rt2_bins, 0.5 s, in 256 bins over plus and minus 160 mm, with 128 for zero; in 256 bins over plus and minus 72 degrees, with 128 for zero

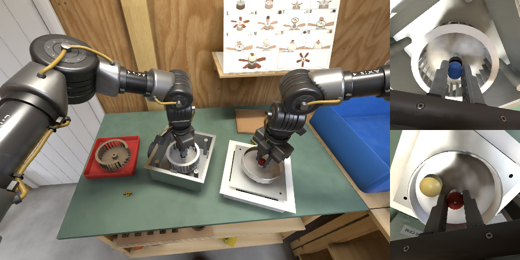R 471 -236 128, 0 0 -100, -87 -49 0, 25. L 536 48 97, 0 0 -100, 87 49 0, 21. Base. Head 0 47. Camera 131 -1 649, 68 0 -73, 0 -100 0

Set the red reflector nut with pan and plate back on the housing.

0 128 128 140 128 128 128 254 128 128 128 128 128 128 255 128 128 128 128 128
